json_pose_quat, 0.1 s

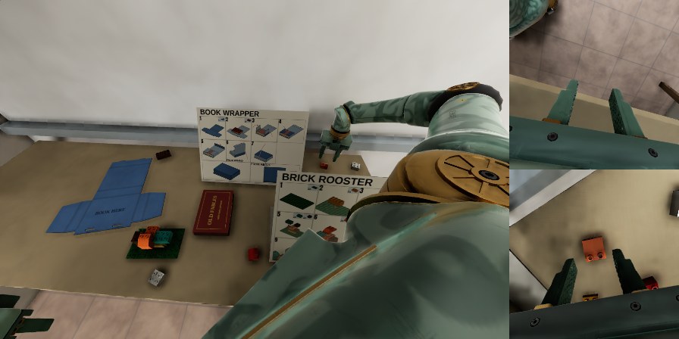R 324 -651 61, 0 0 -100, -87 -49 0, 48. L 446 322 85, 0 0 -100, 65 76 0, 42. Base. Head -41 49. Camera 133 -52 590, 50 -44 -75, -66 -75 0
{"right": {"position": [0.324, -0.651, 0.061], "rotation": [0.002, 0.863, -0.505, -0.002], "gripper": 0.048}, "left": {"position": [0.446, 0.322, 0.085], "rotation": [0.002, -0.347, -0.938, -0.001], "gripper": 0.042}, "base": [0.000, 0.000, 0.000], "head": [-0.720, 0.849]}

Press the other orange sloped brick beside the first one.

{"right": {"position": [0.323, -0.650, 0.046]}}
